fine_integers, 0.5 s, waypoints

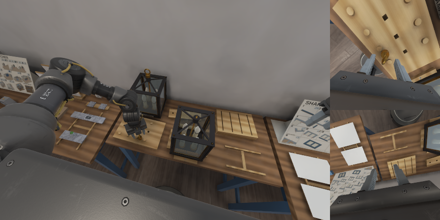R 490 -470 383, 0 0 -100, -1 100 0, 48. L 422 261 76, -1 0 -100, 64 -77 -1, 53. Base. Head 14 52. Camera 123 18 769, 60 15 -79, 25 -97 0
48983,-47009,38272,-168,31408,-35,4756,42153,26131,7588,-29465,-10739,85,5283,0,0,0,2488,9073

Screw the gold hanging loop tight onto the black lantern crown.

49058,-46902,38255,-165,31424,-56,4756,42241,26169,4158,-29484,-10731,46,5283,3,0,4,2485,9072
